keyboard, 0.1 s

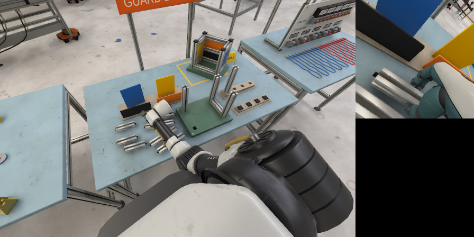R -115 740 535, 0 100 0, -29 0 96, 22, tips 15 25 124, 23 62 125, 7 62 125, -10 41 57, -22 40 52. Base. Head -35 55. Camera 766, 0 82 57, 100 0 0

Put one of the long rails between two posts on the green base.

> r12 s1 x15 ring 0 1 -1
